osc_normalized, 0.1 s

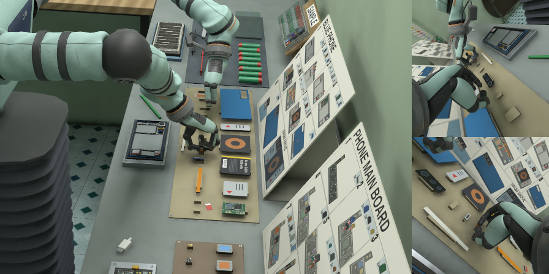R 515 -21 9, 0 1 -100, 100 4 0, 0, tips 15 30 90, 16 47 91, 5 37 54. L 525 145 47, 0 0 -100, 2 100 0, 3, tips 15 -28 91, 15 -51 92, 5 -37 63. Base. Camera 530 -1356 853, -1 86 -52, 100 4 5

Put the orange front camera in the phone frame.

[0.001, -0.002, 0.012, 0.000, 0.000, 0.000, 1.00, 0.000, 0.000, 0.000, 0.000, 0.000, 0.000, 0.000, 0.006, -0.010, 0.000, 0.000, 0.000, 0.000, 0.000, 0.000, 0.93, 0.000, 0.000, 0.000, 0.000, 0.000, 0.000, 0.000, 0.000, 0.000, 0.000, 0.000, 0.000]
